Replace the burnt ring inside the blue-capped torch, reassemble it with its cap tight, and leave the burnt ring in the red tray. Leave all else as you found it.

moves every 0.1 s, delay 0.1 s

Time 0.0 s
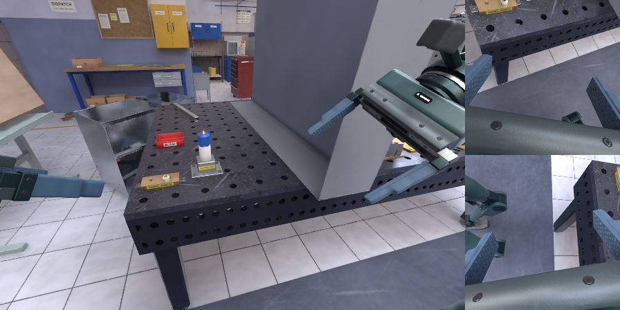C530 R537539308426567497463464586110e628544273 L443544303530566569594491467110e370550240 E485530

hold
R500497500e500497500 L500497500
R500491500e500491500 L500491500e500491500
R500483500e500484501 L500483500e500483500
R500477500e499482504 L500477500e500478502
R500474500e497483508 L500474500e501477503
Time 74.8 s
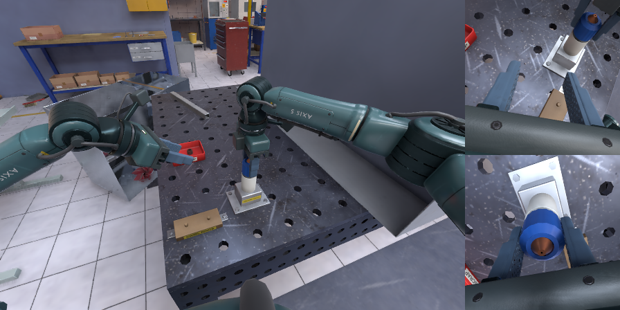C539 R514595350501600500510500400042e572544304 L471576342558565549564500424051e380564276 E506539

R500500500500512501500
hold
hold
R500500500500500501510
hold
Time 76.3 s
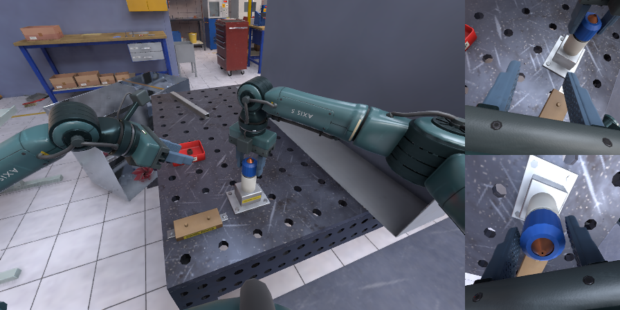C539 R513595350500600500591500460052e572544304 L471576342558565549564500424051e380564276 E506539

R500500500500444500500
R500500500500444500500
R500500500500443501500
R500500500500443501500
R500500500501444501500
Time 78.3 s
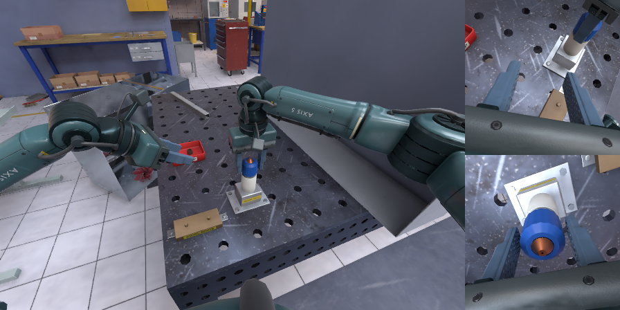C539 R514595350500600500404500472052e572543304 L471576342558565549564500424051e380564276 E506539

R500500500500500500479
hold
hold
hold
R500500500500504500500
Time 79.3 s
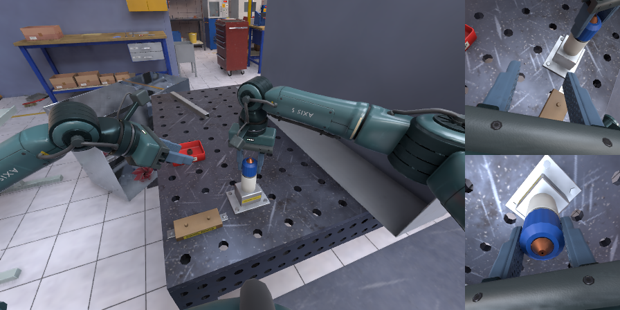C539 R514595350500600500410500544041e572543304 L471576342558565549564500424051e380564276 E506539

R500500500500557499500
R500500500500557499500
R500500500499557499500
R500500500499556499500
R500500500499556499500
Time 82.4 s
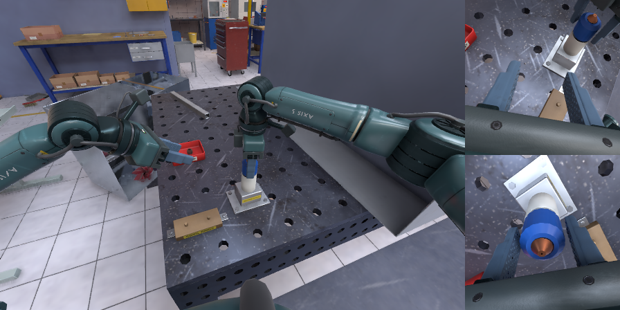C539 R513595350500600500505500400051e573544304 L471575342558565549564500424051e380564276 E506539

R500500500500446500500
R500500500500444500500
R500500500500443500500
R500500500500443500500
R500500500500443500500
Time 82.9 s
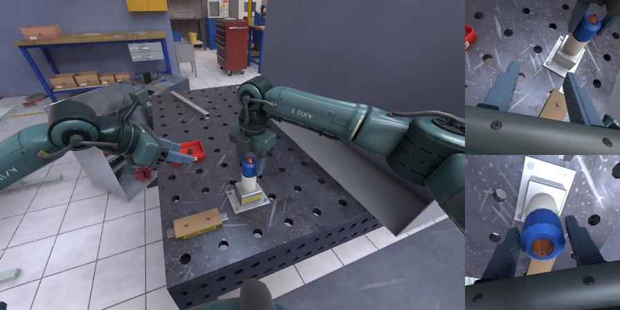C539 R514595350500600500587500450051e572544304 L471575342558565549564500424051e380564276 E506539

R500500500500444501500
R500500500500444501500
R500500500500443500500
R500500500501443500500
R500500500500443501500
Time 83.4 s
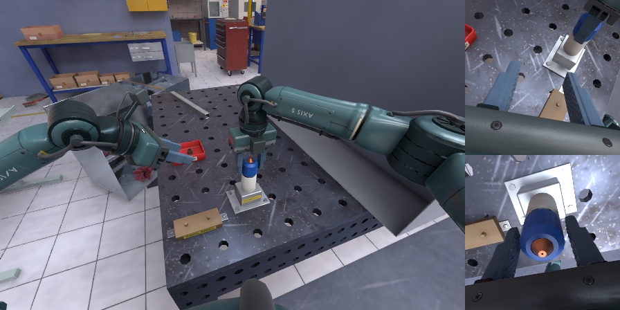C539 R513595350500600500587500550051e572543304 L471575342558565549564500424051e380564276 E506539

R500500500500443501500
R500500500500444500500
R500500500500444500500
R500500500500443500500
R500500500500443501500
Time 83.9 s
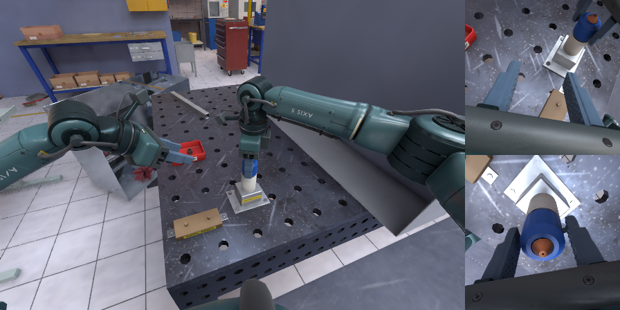C539 R514595350500600500500500600051e572543304 L471575342558565549564500424051e380564276 E506539

R500500500500443501500
R500500501500444501500
R500500500501448500500
R500499500501467500500
R500499500500487500500
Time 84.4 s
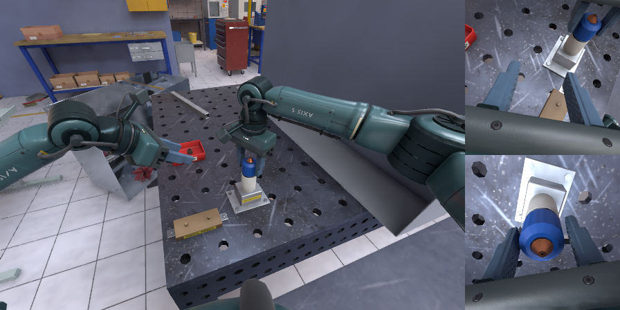C539 R513595350500600500416500555051e573543304 L471575342558565549564500424051e380564276 E506539

hold
R499500500500500500480
hold
hold
hold
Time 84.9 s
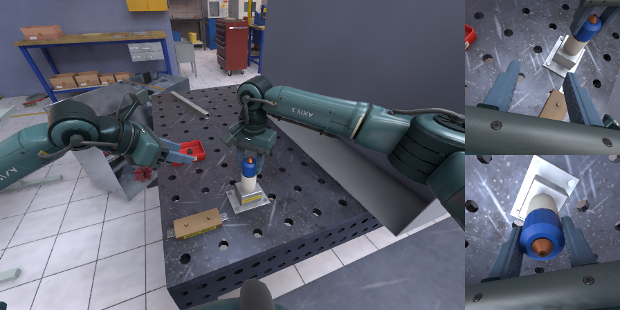C539 R513595350500600500414500551042e572543304 L471575342558565549564500424051e380564276 E506539

R500500500500504500500
R500500500500522500500
R500501500500541500500
R500501500500551500500
R500501500500552500500
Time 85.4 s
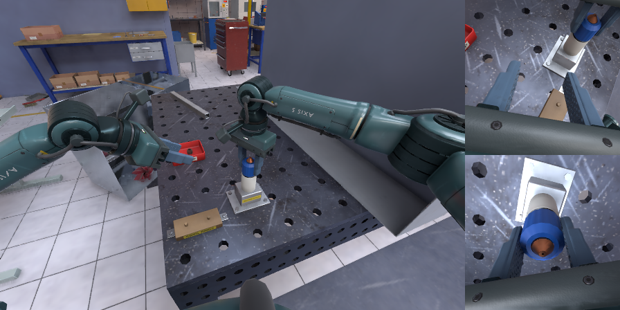C539 R514595350500600500434500575041e572543304 L471575342558565549564500424051e380564276 E506539

R500501500500552500500
R500501500499553500500
R500501500499553500500
R500501500499552500500
R500501500499552500500
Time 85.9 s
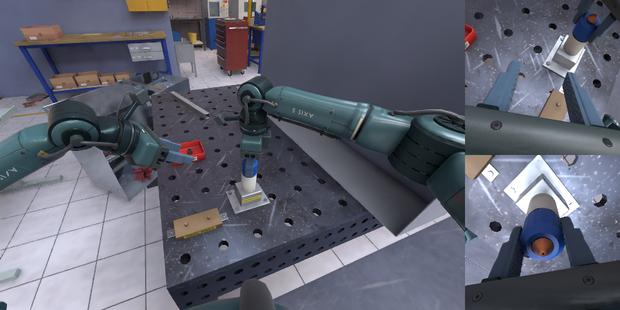C539 R513595350500600500533500594041e573543304 L471575342558565549564500424051e380564276 E506539

R500501500499552500500
R500501500499552500500
R500501500499553500500
R500501500499553500500
R500501500499553500500
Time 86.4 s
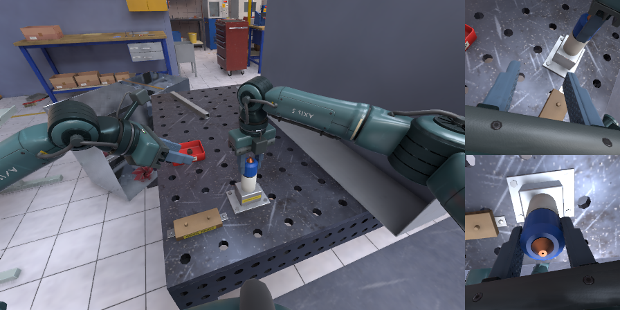C539 R514595350500600501597500526041e573543304 L471575342558565549564500424051e380564276 E506539

R500501500499552500500
R500501500499552500500
R500501500499552500500
R500501500499550500500
R500501500499540500500
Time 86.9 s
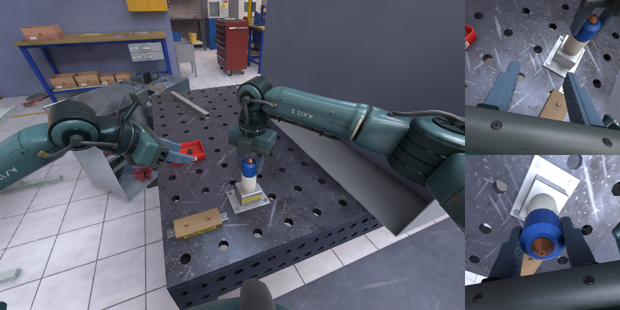C539 R514595350501600501577500436041e572544304 L471575342558565549564500424051e380564276 E506539

R500500500499528501500
R500500500499521501500
R500500500499520501500
R500500500499521501500
R500500500499520501500
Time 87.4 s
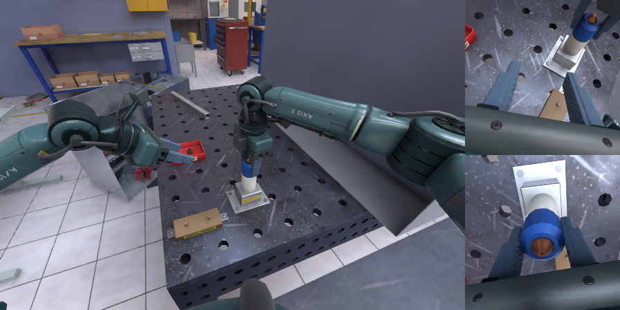C539 R514595350501600501537500407041e572544304 L471575342558565549564500424051e380564276 E506539

R500500500499512501500
hold
hold
R500500500499508501513
hold
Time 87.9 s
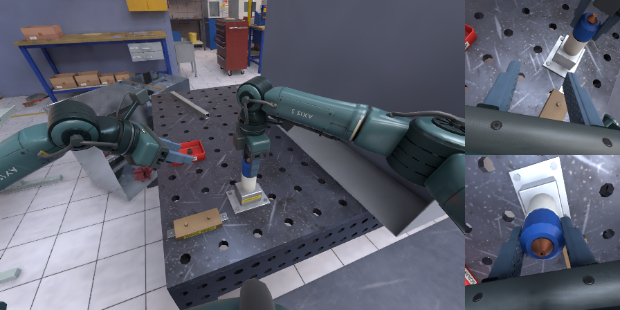C539 R514595350501600500528500404046e572544304 L471575342558565549564500424051e380564276 E506539

hold
hold
R499499500500502500512
R500490500
R500480500
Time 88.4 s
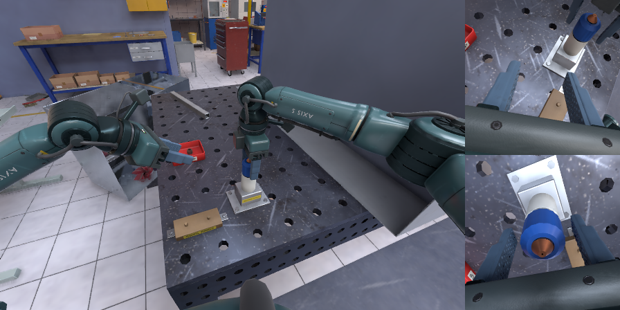C539 R514594350500600500523500403066e572543304 L471575342558565549564500424051e380564276 E506539

R500472500
R501468500
R508467503
R516471506
R527480511
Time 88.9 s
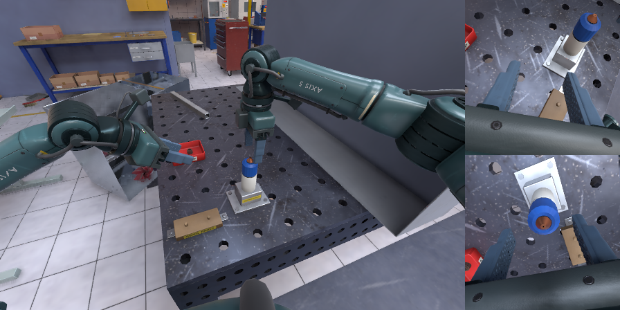C539 R517578351500600500523500403066e573535303 L471575342558565549564500424051e380564276 E506539

R534489514
R531495513
R521497509
R510499504
hold
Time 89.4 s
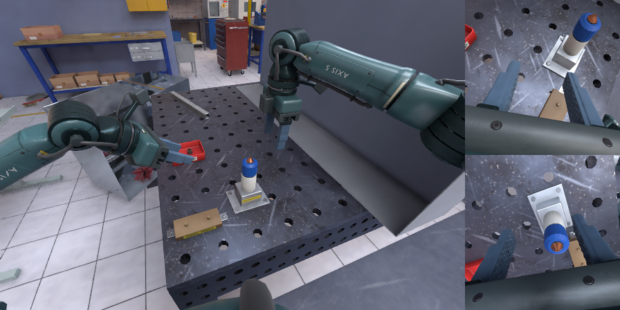C539 R530574356500600500523500403066e579534302 L471575342558565549564500424051e380564276 E506539

hold
hold
hold
hold
hold
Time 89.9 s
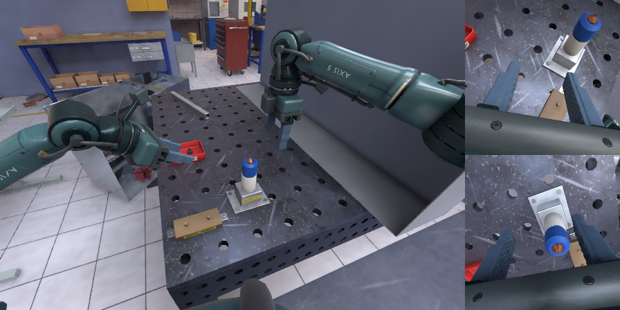C539 R530574356500600500523500403066e579534302 L471575342558565549564500424051e380564276 E506539

hold
hold
hold
hold
hold
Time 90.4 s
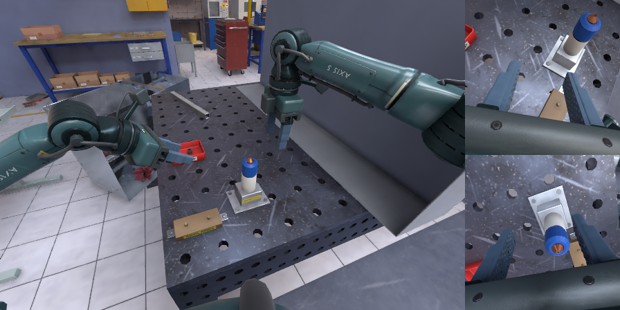C539 R530574356500600500523500403066e579534302 L471575342558565549564500424051e380564276 E506539

done
